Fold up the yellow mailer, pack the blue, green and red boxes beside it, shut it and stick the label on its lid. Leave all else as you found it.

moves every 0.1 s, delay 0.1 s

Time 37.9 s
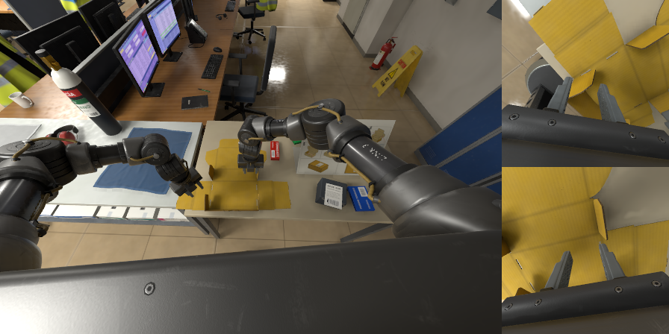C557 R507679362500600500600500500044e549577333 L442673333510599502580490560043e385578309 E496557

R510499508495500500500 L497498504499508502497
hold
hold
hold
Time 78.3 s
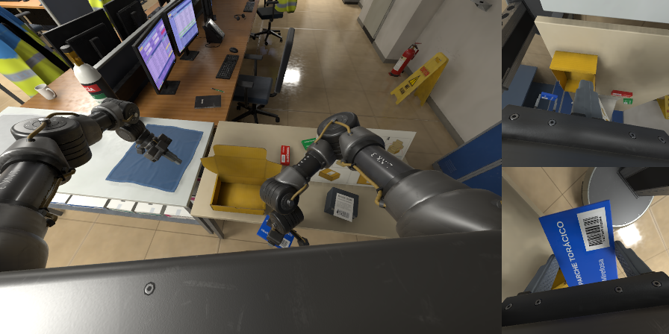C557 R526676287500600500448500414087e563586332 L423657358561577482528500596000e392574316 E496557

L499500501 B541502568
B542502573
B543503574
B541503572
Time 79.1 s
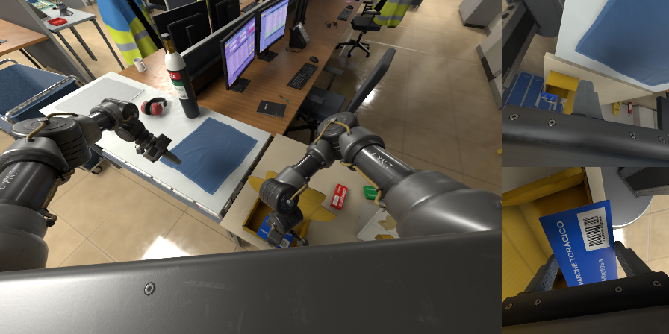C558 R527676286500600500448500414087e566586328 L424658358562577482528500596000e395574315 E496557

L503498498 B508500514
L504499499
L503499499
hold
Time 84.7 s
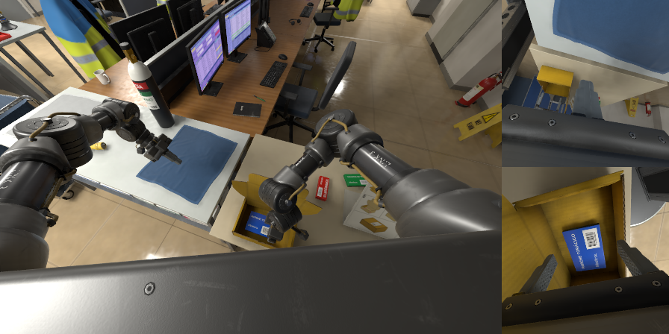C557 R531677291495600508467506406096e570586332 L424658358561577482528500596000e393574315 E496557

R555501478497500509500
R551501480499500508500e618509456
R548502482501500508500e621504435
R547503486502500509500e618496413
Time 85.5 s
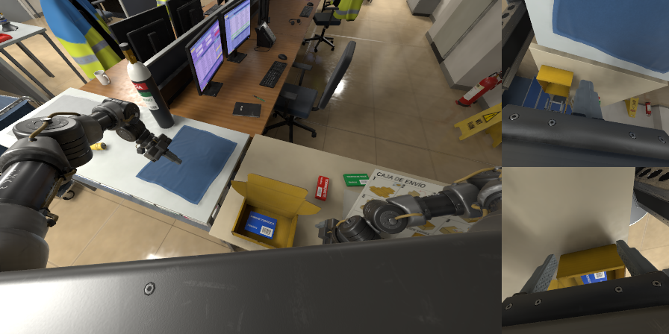C557 R569679283475596509467500406096e645582285 L424657359561577482528500596000e392574316 E496557

R536503543500500499500
R529502552498500496500
R522500555497500493500
R517499558497500491500e482491538
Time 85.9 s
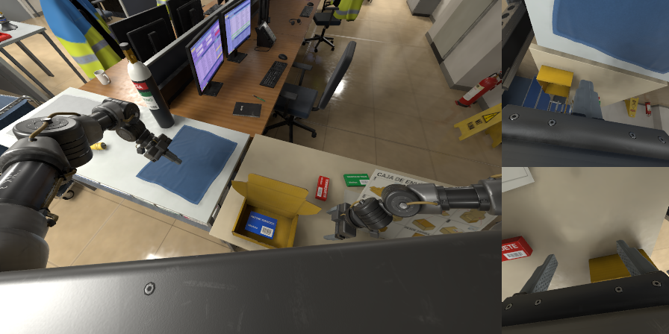C557 R582680298477597508467500406096e649575283 L424658358561577482528500596000e393574315 E496557

R512498559497500491500
R508497560497500491500
R504496560497500491500
R503496559497500491500
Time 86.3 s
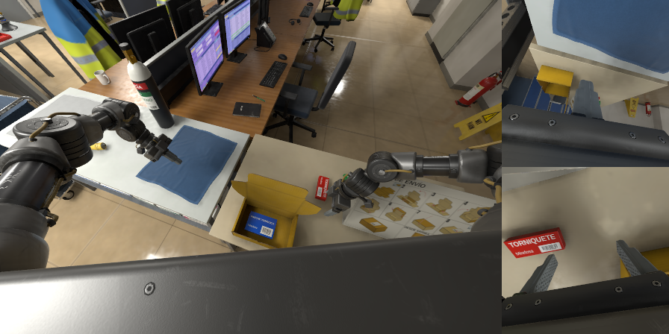C557 R586679321488599504467500406096e641572298 L424658358561577482528500596000e393574315 E496557

R505496559498500492500e468494537
R510497558499500494500e471494531
R516497558499500496500e474493526
R521497554499499497500
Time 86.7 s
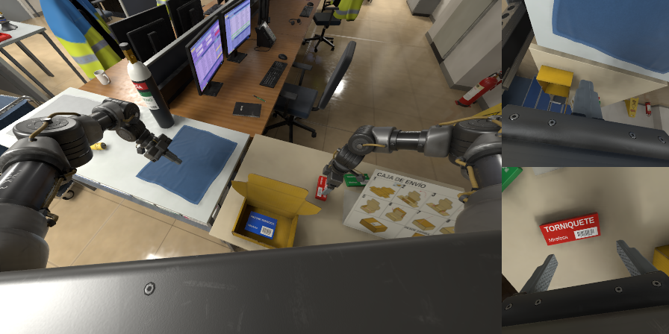C557 R589678344497600501467500405096e629571312 L424658358561577482528500596000e393574315 E496557

R529497548500498497500
R538498540500495495500
R547499531500492494500
R553499522500489494500
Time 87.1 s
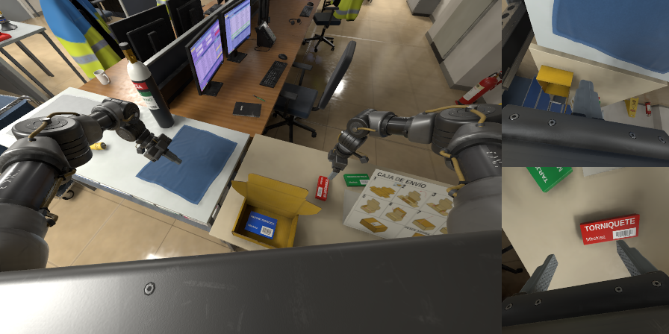C557 R602677362502600499472500404096e622569319 L424657358561577482528500596000e393574315 E496557

R557499511499488494500
R559499502499488494500
R559499491500489494500
R558499483500489494500e521491486
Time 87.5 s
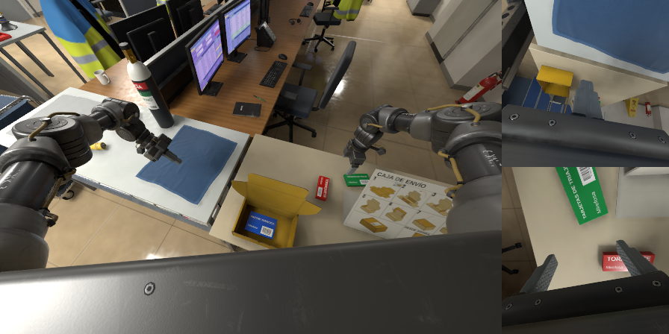C557 R624677366510600499487500401096e621569319 L424657358561577482528500596000e393574315 E496557

R559499478500489494500e525492481
R547498481499491495500e520496482
R527499487e513500488
hold
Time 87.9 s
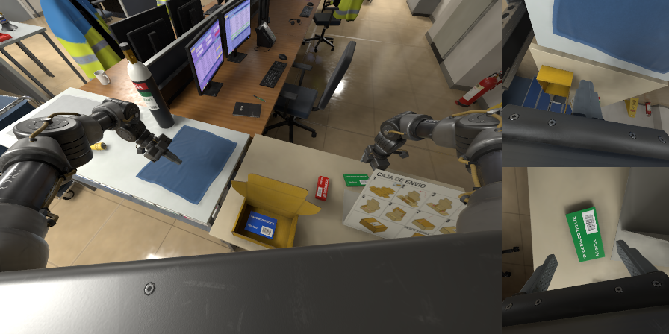C557 R644676359517599500500500400096e629567313 L424657358561577482528500596000e393574316 E496557

R499500500500500499500
R499500501
R500502500500500500497
R501519500
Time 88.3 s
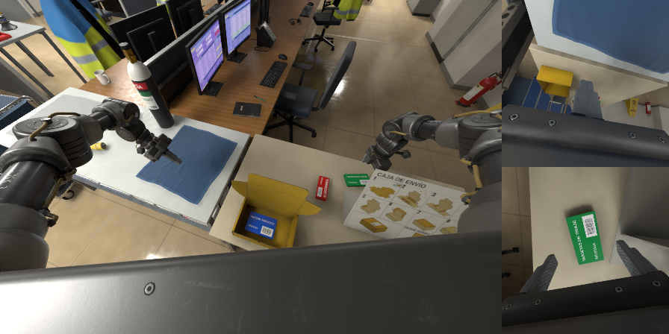C557 R645676358517598500501500400096e630567312 L424658358561577482528500596000e393574315 E496557

R500540501
R500552502500499499497
R500551503
R500542502
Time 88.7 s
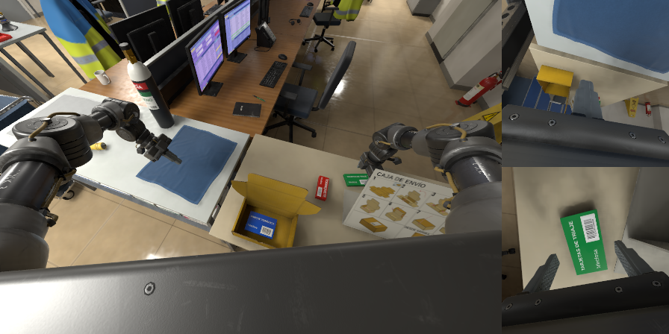C557 R645691359517598500501499400090e623578314 L424657358561577482528500596000e393574315 E496557

R499531500501500500500
R500517500
hold
hold
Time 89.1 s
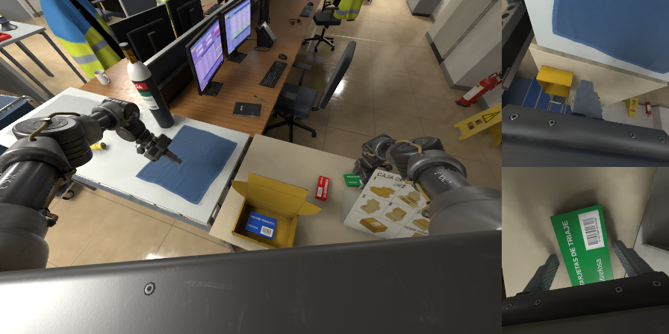C557 R645702359517598500501500400090e613592315 L424657358561577482528500596000e393574315 E496557

R500500500500500500460
R500500500500500500460
R500500500500500500460
R500500500500500500460
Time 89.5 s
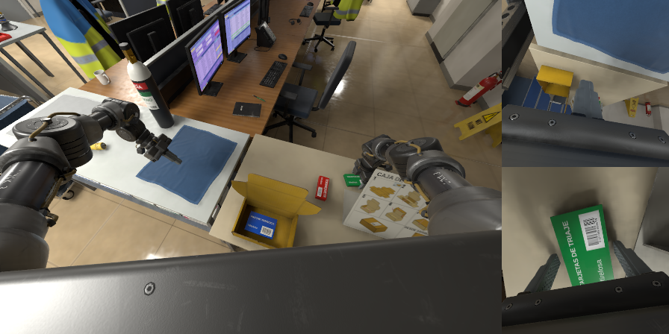C557 R645702359517598500501500400073e612593315 L424657358561577482528500596000e393574315 E496557

R500500500500500500460
R500500500500500500490
R500500500500500500490
R500500500500500500490
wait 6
R501500500
hold
hold
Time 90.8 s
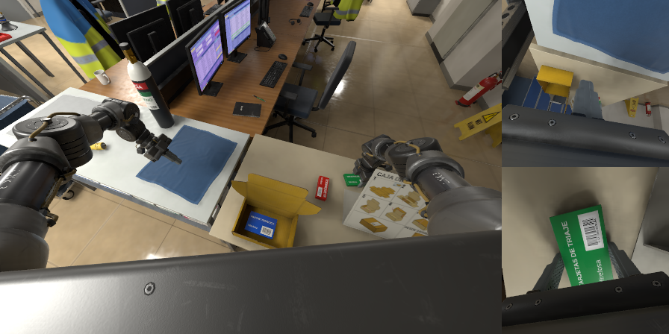C557 R645702359517598500501500400069e612593315 L424657358561577482528500596000e393574315 E496557

hold
R498478503
R495456508
R489446512501502500500
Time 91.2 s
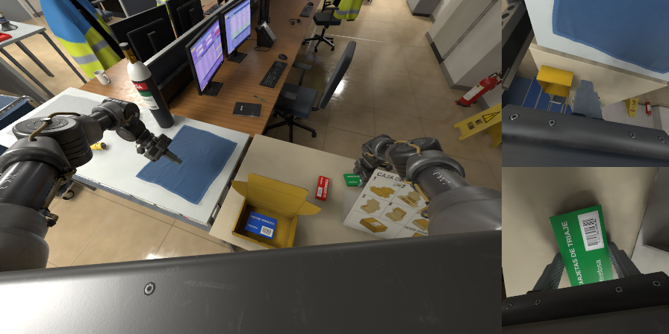C557 R645697360518598500501500400069e618584315 L424657358561577482528500596000e393574315 E496557

R479454512500506500500
R465468514500512500500
R453479516499517500500
R444488515499519500500
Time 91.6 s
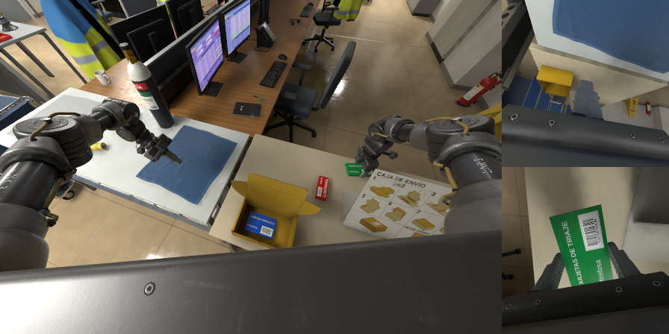C557 R635682366517598499491501400069e619574319 L424657358561577482528500596000e393574316 E496557

R443492512500519500500
R443495503500514500500
R443497494500508500500
R446498483500503500500
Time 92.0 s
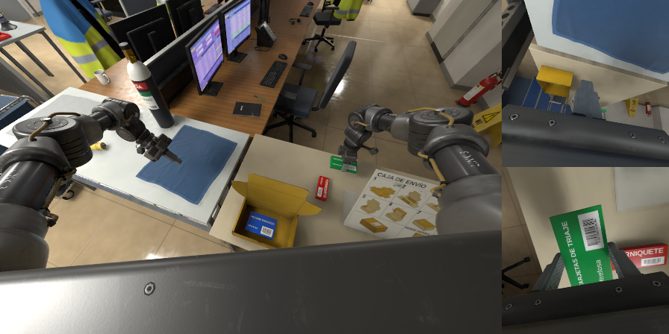C557 R613679369517598495469501405069e611575324 L424658358561577482528500596000e393574315 E496557

R451499474
R460500464500500501500e511499494
R468501456500500502500e517499490
R478501448500500503500
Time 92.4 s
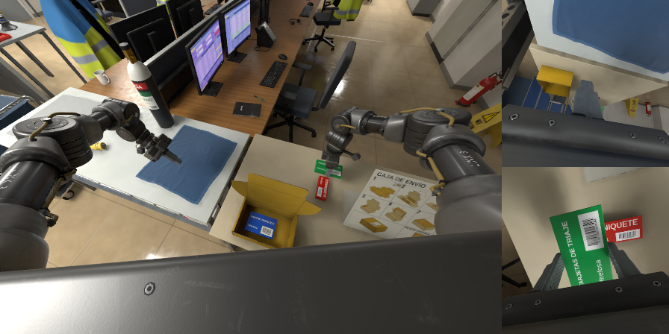C557 R596678360517598495468501405069e612575323 L424658358561577482528500596000e393574315 E496557

R485501442500500504500
R492502440501500505500
R497503439501500506500
R501503440502500507500
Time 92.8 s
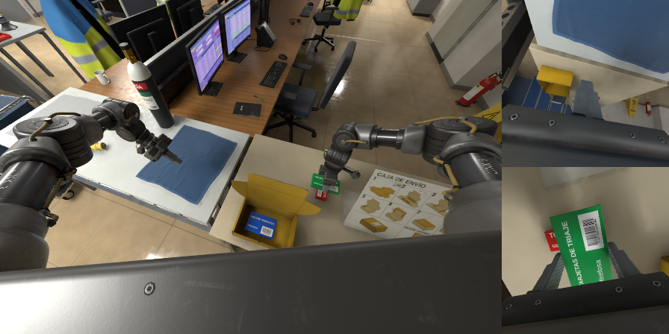C557 R589679336512599497468501405069e626577313 L424658358561577482528500596000e393574315 E496557

R503503440502500508500e538500462
R501503439502500509500e535498462
R497502440502500509500e531500462
R492501440502500508500
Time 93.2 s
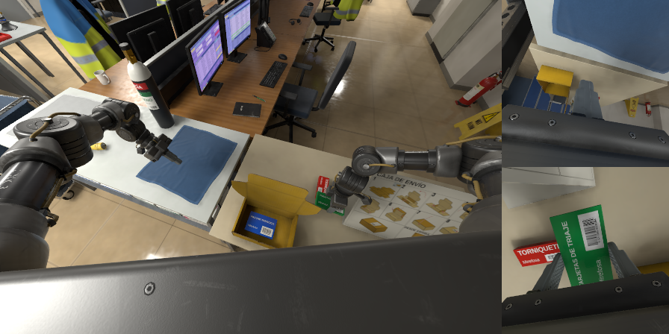C557 R589681313501600500467501405069e639577298 L424658358561577482528500596000e393574315 E496557

R486500443502500507500
R478498446502500506500
R471496450501500505500
R463494459501500503500
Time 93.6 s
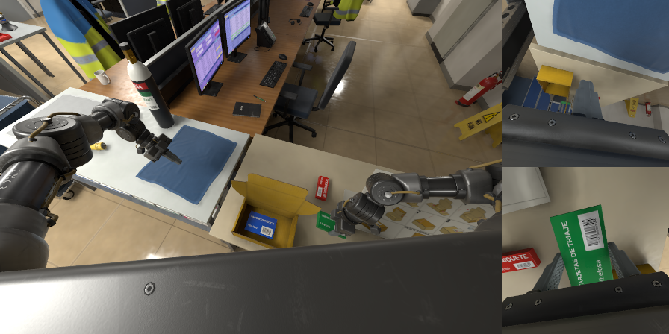C557 R583680291493600503467501406069e644581289 L424657358561577482528500596000e393574316 E496557

R455493468e465528532
R450493483499500499500e434528561
R447494497497500496500
R446496510497499494500e383509583
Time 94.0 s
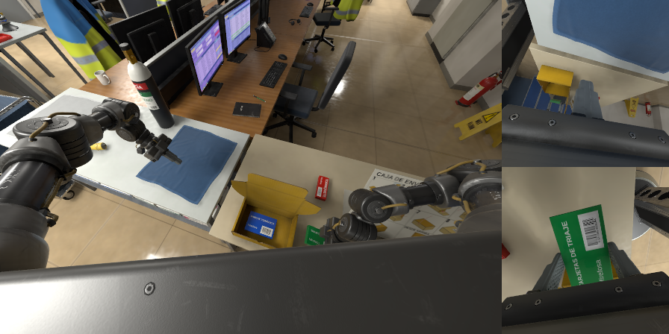C557 R567678280491599504467500406069e631590300 L424657358561577482528500596000e393574316 E496557

R445497517498499492500e378497571
R445498520499500492500e390487550
R445498521500500493500e405481534
R445499522500500495500e418476522
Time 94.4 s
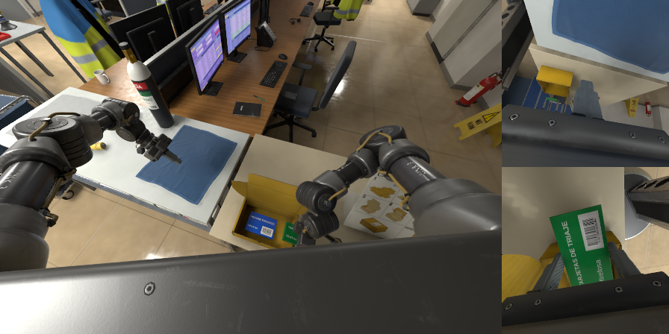C558 R547677285499600500467500405069e590591326 L424658358562577482528500596000e394574315 E496557

R446500523501500496500e432480513
R445500525501500497500e443485505
R446500523501500497500
R462499516
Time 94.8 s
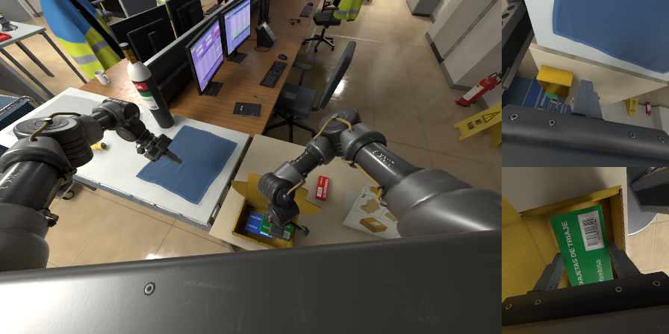C557 R522677295506600501468503405069e556583332 L424658358561577482528500596000e393574315 E496557

R483499506
hold
hold
hold
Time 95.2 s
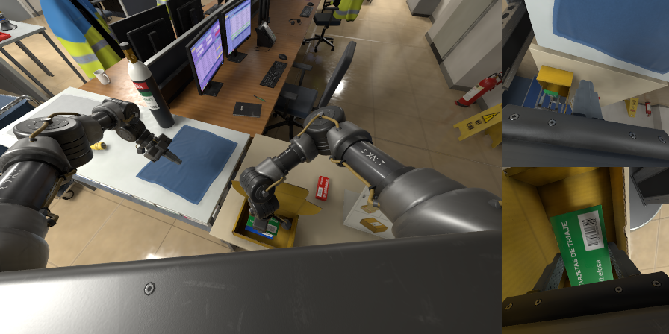C557 R515677298507600502468504405069e553582332 L424658358561577482528500596000e393574316 E496557

hold
R497514503498500494500
R496528506496500488500
R497541507496501490500
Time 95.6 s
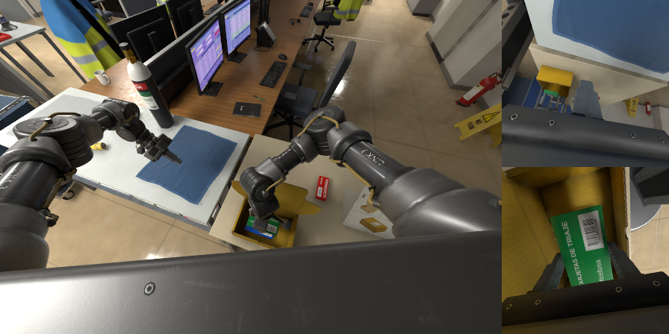C557 R515680299511599500468503405069e549585330 L424658358561577482528500596000e393574315 E496557

R499543505
R501537503
R502527502501499500517e498514492
R501513501
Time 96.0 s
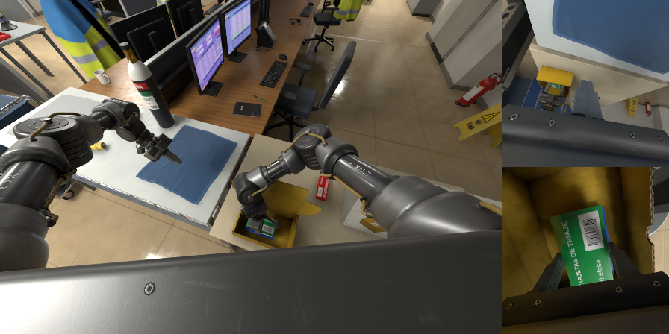C557 R515694300518598497467503406069e547593326 L424658358561577482528500596000e394574315 E496557

R500505500
hold
R500496500500501501500
R500477498501501503500
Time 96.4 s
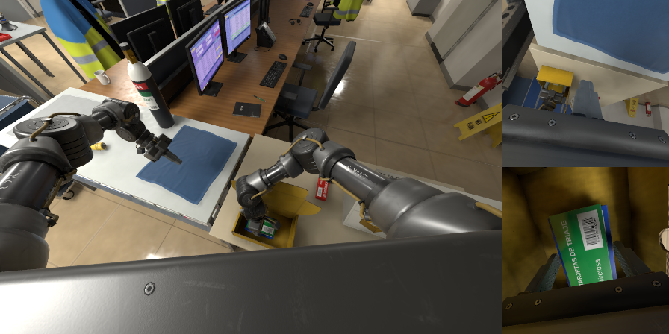C557 R515698301518598498468504405086e546595325 L424658358561577482528500596000e394574316 E496557

R502457495502500506500
R508450490503499510500e524471518
R517456485504498513500e533476516
R532473481503496512500
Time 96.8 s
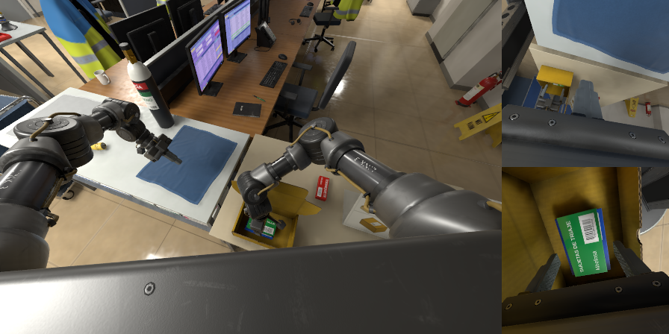C557 R516683298508600501468504405086e555585331 L424658358561577482528500596000e394574315 E496557

R545488477502494511500
R553497476501493509500
R555499475501492509497
R552501477502490508500
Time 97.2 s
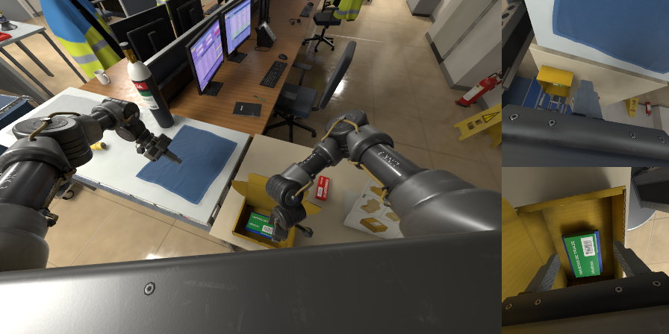C557 R533677290494600504475502403086e581587330 L424657358562577482528500596000e393574315 E496557

R549501479503488508500
R543502483504487508495
R541502486505486507500e615507414
R539502490506486506500e598497408
